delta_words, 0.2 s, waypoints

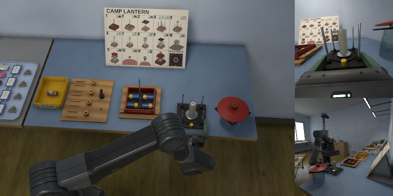R 169 1265 818, 9 0 100, 100 0 -9, 110. Camera 2067, -2 80 60, 100 3 0

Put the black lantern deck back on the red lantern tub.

R right 0 tipaway 0 close 14
